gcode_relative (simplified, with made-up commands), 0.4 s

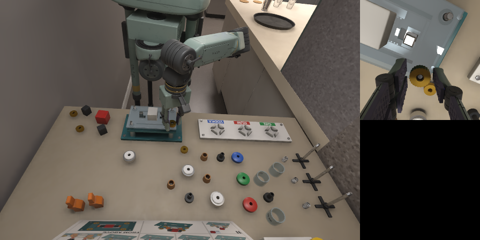R 500 154 96, 0 0 -100, -58 82 0, 35. Base. Camera 929 219 571, -68 -6 -73, -19 98 9

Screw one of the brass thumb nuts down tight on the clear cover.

G91 G1 X0.0 Y0.0 Z0.0 A0.0 B0.0 C46.6 S21.2
